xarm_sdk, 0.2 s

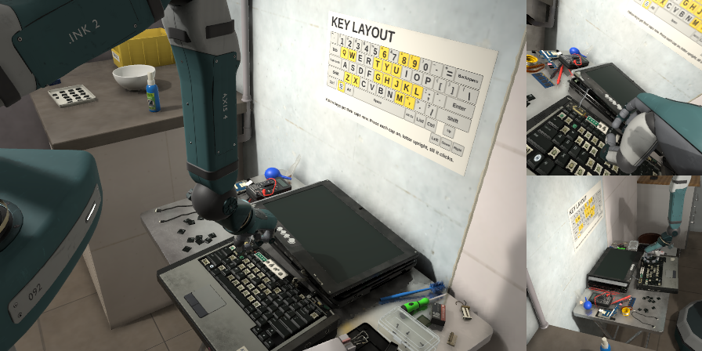R 334 386 98, -10 12 -99, 77 64 0, 5, tips 18 31 107, 19 60 109, 7 43 69. Base. Camera 387 -313 695, -4 86 -51, 100 5 0
arm.set_servo_cartesian([333.9, 386.2, 98.4, 179.9, -9.2, 129.9])
arm.set_gripper_position(45)
arm.move_thumb(18.4, 31.4, 106.6)
arm.move_index(18.6, 59.9, 108.8)
arm.move_middle(6.6, 43.2, 69.2)
base.move(0.0, 0.0, 0.0)

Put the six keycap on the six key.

arm.set_servo_cartesian([346.3, 385.3, 52.2, 179.2, -9.1, 129.1])
arm.set_gripper_position(20)
arm.move_thumb(18.2, 32.7, 105.5)
arm.move_index(19.1, 56.5, 107.3)
arm.move_middle(6.6, 43.2, 69.1)
